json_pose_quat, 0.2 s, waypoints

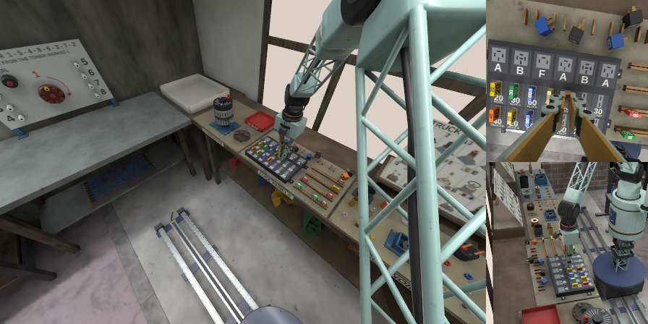R 642 576 53, 0 -1 -100, 0 -100 1, 7. Base. Camera 35 266 711, 47 48 -74, 71 -70 0
{"arm": {"position": [0.642, 0.576, 0.053], "rotation": [0.003, 1.000, -0.001, -0.001], "gripper": 0.007}, "base": [0.000, 0.000, 0.000]}

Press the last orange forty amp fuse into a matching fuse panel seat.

{"arm": {"position": [0.642, 0.576, 0.041], "rotation": [0.002, 1.000, 0.000, -0.001], "gripper": 0.000}}
